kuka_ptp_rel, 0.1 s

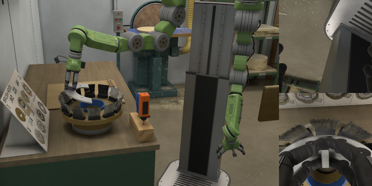R joints 28 37 46 25 134 120 -108, 620 -510 1061, 13 -16 -98, -79 -62 0, 0, tips 18 -5 145, 18 4 146, -18 10 146, -18 -11 146. L joints 7 -26 19 54 148 95 -98, 88 215 595, -53 0 -85, 36 -90 -23, 126, tips 18 74 147, 18 -74 147, -18 -74 147, -18 74 147. Torso joints 778. Base. Camera 1703 363 1577, -84 -39 -37, -43 90 2

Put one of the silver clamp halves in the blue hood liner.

R: PTP_REL {A1 0.10, A2 -0.32, A3 -1.59, A4 0.59, A5 1.24, A6 -1.88, A7 0.84}
